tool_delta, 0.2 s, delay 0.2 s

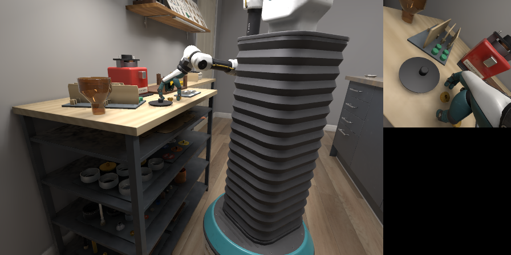R -99 168 941, 0 100 0, -99 0 12, 60, tips 15 9 124, 24 84 125, 6 85 125, -10 41 65, -21 40 58. Base. Camera 1025, 1 32 95, 100 -2 0

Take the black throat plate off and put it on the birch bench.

R494514460500500501501t500499500i500501500m500501500r500499502l500499501 B500500500
